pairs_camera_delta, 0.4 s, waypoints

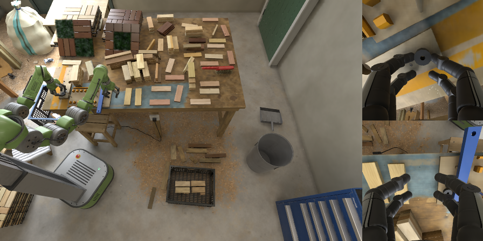R -511 -193 1449, -2 45 89, -100 1 -3, 42, tips 18 -29 147, 18 29 146, -18 28 146, -18 -29 147. L -963 -224 1558, -1 45 89, -41 81 -42, 24, tips 18 20 147, 18 -21 147, -18 -20 147, -18 19 146. Base. Camera 2091, 2 -45 -89

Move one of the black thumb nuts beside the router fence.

R: position x=-5 y=+2 z=+0 grip=-6 thumb thumb_x=+0 thumb_y=+5 thumb_z=+0 index index_x=+0 index_y=-4 index_z=+1 middle middle_x=+0 middle_y=-4 middle_z=+1 ring ring_x=+0 ring_y=+6 ring_z=+0 | L: position x=+1 y=+1 z=+1 grip=-1 thumb thumb_x=+0 thumb_y=+3 thumb_z=-1 index index_x=+0 index_y=-1 index_z=-1 middle middle_x=+0 middle_y=-6 middle_z=+0 ring ring_x=+0 ring_y=+6 ring_z=+0 | base forward=+0 left=+0 turn_left=+0.0
